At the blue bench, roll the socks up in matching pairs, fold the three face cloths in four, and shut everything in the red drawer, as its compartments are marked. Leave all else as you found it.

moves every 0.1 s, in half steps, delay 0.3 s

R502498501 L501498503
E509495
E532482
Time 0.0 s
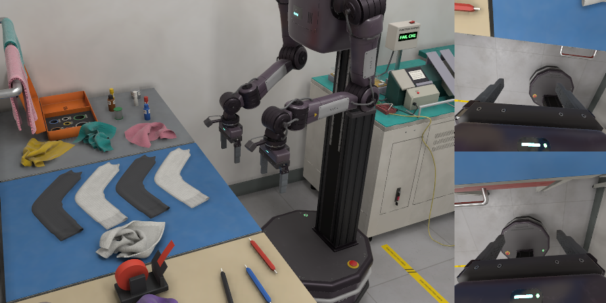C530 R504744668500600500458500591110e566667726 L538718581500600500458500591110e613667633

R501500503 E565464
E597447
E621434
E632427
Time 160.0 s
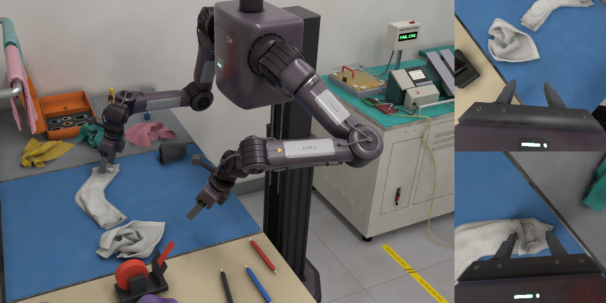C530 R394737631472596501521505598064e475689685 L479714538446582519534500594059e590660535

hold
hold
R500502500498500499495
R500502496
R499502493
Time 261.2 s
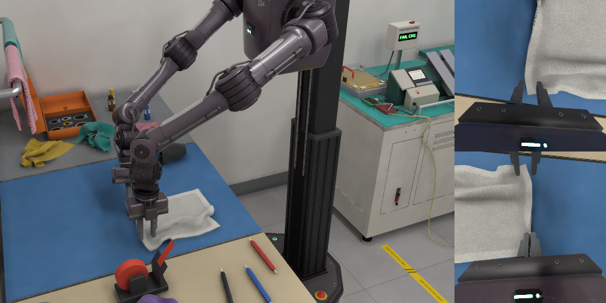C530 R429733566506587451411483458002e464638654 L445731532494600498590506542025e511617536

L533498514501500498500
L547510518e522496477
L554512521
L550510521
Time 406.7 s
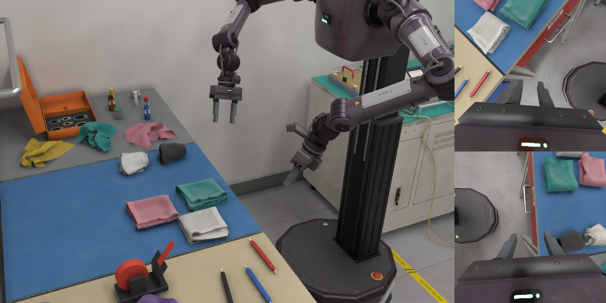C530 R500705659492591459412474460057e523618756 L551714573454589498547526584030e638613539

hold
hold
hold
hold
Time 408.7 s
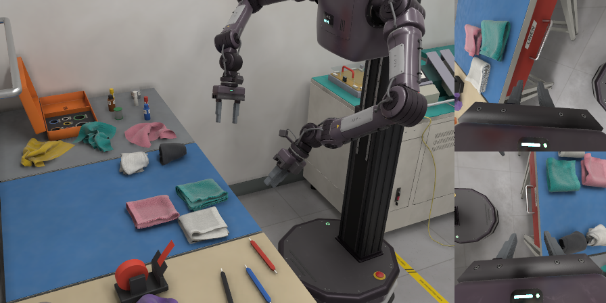C530 R501706660492591459412474460057e525618757 L535735601436576485561561551030e614642555

L447556542487506505500
L445554536487506505500
L451548528487506505500
L466534520487508505500
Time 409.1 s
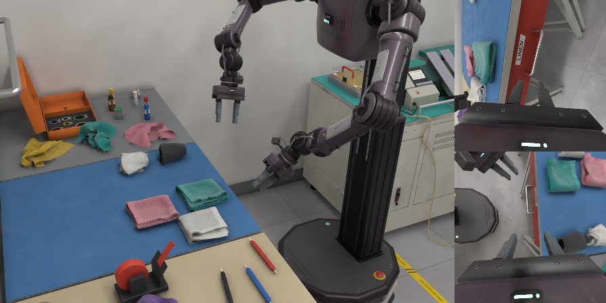C530 R501706660492591459412474460057e525618757 L524747612431570481560570538030e603653571

L477520511489508504500
L489510504493504501500
L500502500497500501500
hold
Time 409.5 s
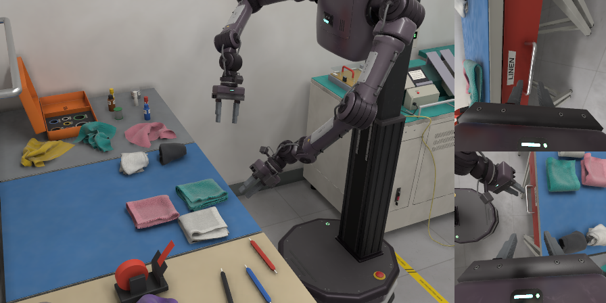C530 R501706660492591459412474460057e525618757 L514756618427565478559576527030e597657586

hold
hold
hold
L489510495
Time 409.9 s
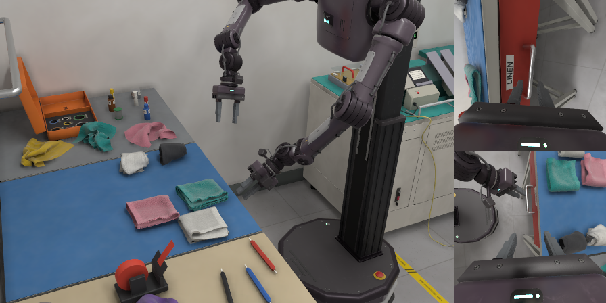C530 R501706660492591459412474460057e525618757 L514757619427564477559577526030e596658587

L476522491
L469528490
L468528489
L473524492
L483516494
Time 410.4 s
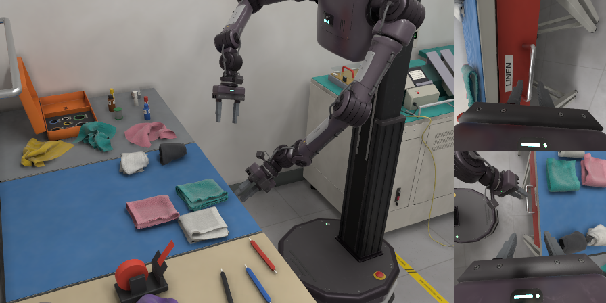C530 R501706660492591459412474460057e525618757 L510761617427564477559577526030e595659594

L494506495
hold
hold
L503498499500500500470
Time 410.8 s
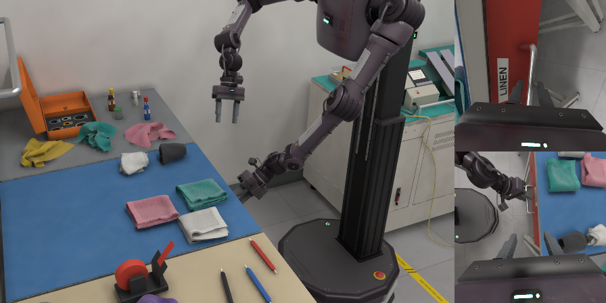C530 R501706660492591459412474460057e525618757 L504766616427564477559577526030e593659603

hold
hold
hold
L503498499
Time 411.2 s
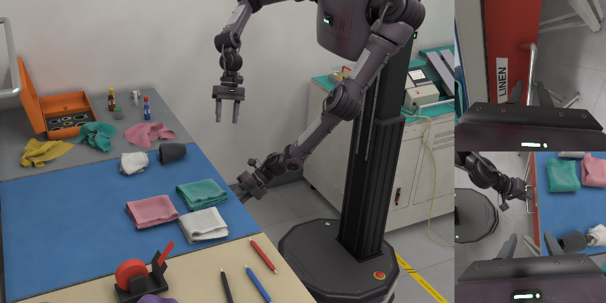C530 R501706660492591459412474460057e525618757 L504766616427564477559576526030e593659603

hold
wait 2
L510498502
L517498506
L528498511
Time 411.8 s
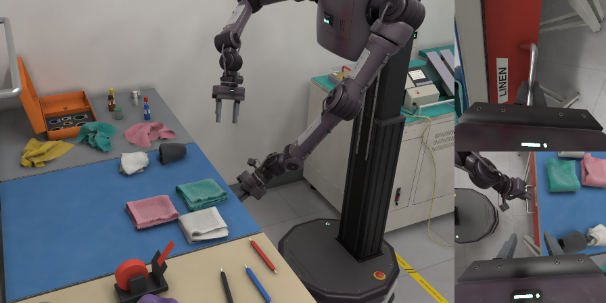C530 R501706660492591459412474460057e525618757 L504766616427564477559577526012e593659603

L540498514
L554498521e513502482
L561498524e516502481
L570498529e522506482
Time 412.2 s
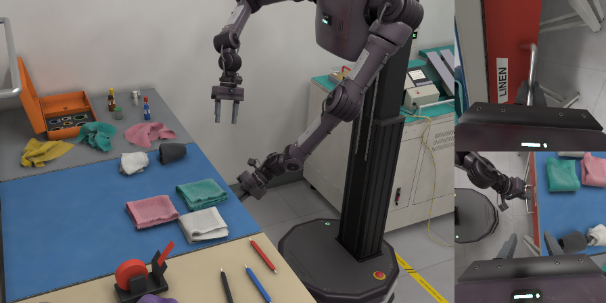C530 R500706660493591459412475460057e525618757 L505766616427564477559577526012e594660600

L580498533e526508481
L587498536e526510486
L590500538
L592500539
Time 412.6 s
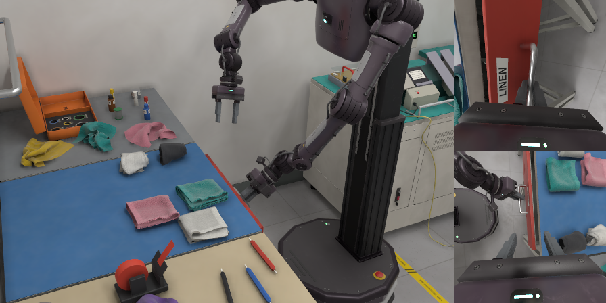C530 R500706660492591459412474460057e525618757 L516766621427564477559577526012e598661596

L590500538
R504498500 L581500534
L570500529
L558500523
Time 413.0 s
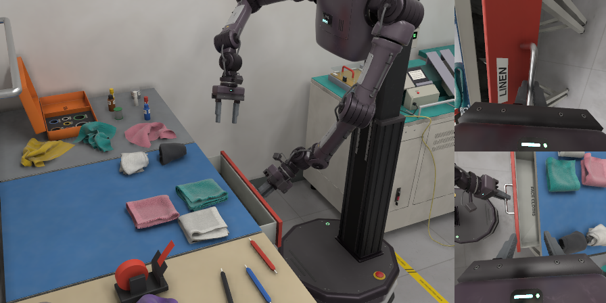C530 R500706660492591459412474460057e525618757 L532766628426564477559577526012e604663596

L545500517
L532500511
hold
hold
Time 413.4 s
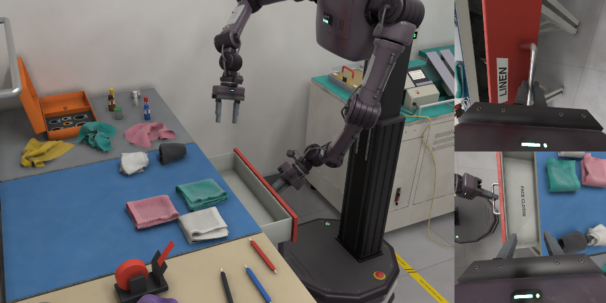C530 R501706660492591459412474460057e525618757 L542766632426563477558577525012e607664597

L535500514503502495500e501498487
L556500522507502490500e507498481
L574500530508504488500e520500481
L583500535508504488500e535506488
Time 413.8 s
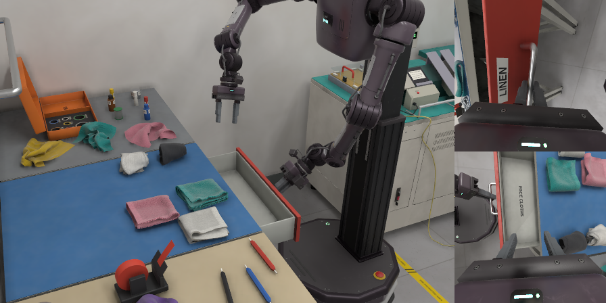C530 R501706660492591459412474460057e525618757 L543766633426564477558577526012e607664597

L589500537508504488500
L589500537508504488500
L581500534508502488500
L576500531509502486500
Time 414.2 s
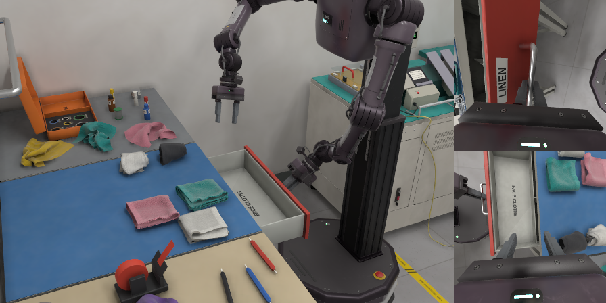C530 R500706660492591459412474460057e525618757 L555766638430569481564572528012e612665595

L563500525510504487500
L551500519510504489500
L534500512506502492500
hold
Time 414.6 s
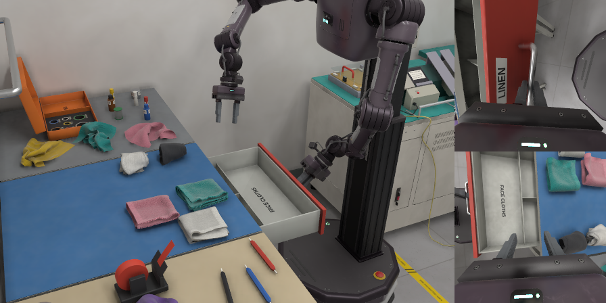C530 R501706660492591459412474460057e525618757 L568766644435575485569566530012e616666593

hold
L529500509503502495500
L540500514505504494500
L551500519506504492500
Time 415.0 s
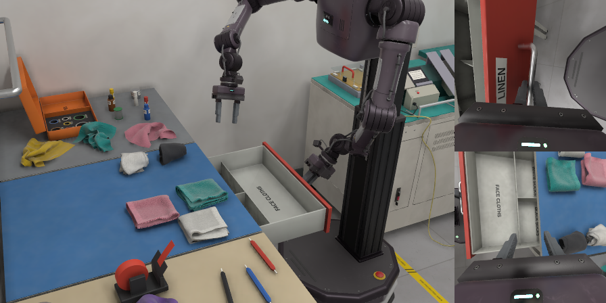C530 R501706660492591459412474460057e525618757 L571766645438577487571563531012e617665592

L554500521506504492500
L556500522506502492500
L556500522506502492500e529502496
L554500521506504492500e529502496
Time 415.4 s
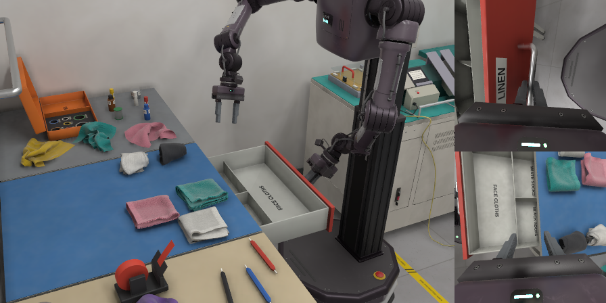C530 R501706660492591459412474460057e525618757 L575766647439579489573560532012e619666591

L551500519506504492500
L543500516506504492500
L536500513506502492500
hold
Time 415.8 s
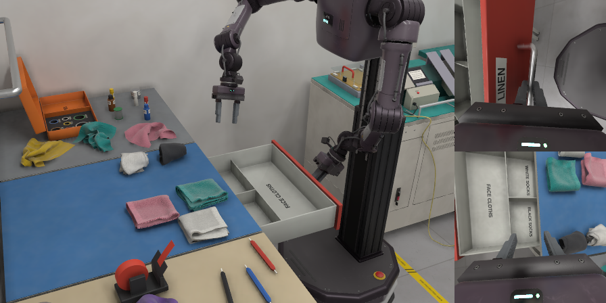C530 R501706660492591459412474460057e525618757 L582766650442581492575557533012e623666592

hold
hold
R504496500
Re498504499 L523498507e502504490
